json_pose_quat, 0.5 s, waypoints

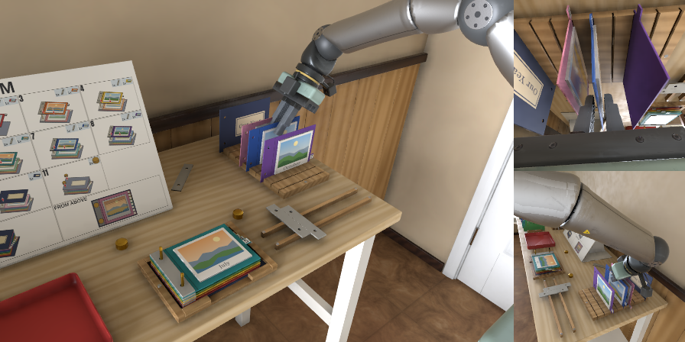R 698 93 101, 4 57 -82, -100 1 -5, 13. Camera 51 685 536, 65 -54 -53, -61 -79 6
{"arm": {"position": [0.698, 0.093, 0.101], "rotation": [0.229, -0.677, 0.671, 0.197], "gripper": 0.013}}

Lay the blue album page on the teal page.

{"arm": {"rotation": [0.228, -0.677, 0.672, 0.196], "gripper": 0.000}}
